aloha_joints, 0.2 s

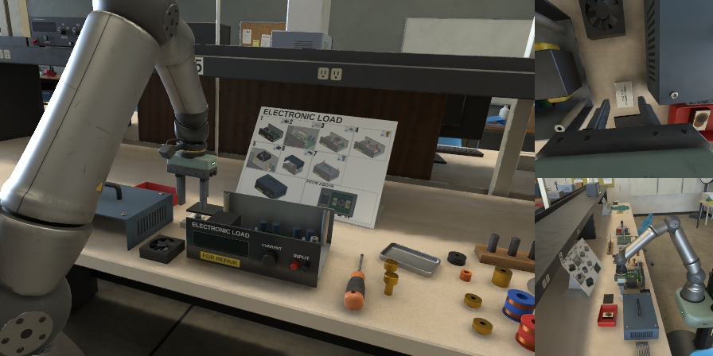R joints 25 24 38 104 -17 58 -158, 523 44 61, 0 0 -100, 5 100 0, 50. Torso joints 442. Base. Camera -194 -362 388, 91 28 -30, 31 -95 6
[0.436, 0.421, 0.661, 1.818, -0.299, 1.006, -2.751, 0.45, 0.442, 0.000, 0.000, 0.000]

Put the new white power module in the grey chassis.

[0.420, 0.454, 0.644, 1.848, -0.329, 0.946, -2.726, 0.45, 0.442, 0.000, 0.000, 0.000]
